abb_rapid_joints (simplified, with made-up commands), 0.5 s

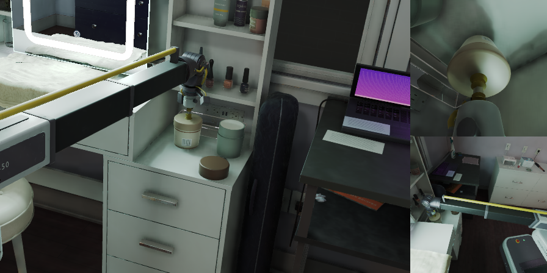R joints -70 87 277 282 0 -87 110, 409 973 85, 0 0 -100, -65 -76 0, 0. Torso joints 426. Camera 541 -624 811, -4 90 -44, 99 9 9
MoveAbsJ [-69.8,86.9,277.2,282.0,0.0,-86.8,110.1], v10, fine, tool0;
g_MoveTo 0.0;
Set_torso [426.0];

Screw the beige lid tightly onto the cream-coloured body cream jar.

MoveAbsJ [-69.8,87.2,276.9,281.6,-0.1,-87.2,111.0], v10, fine, tool0;
g_MoveTo 40.0;
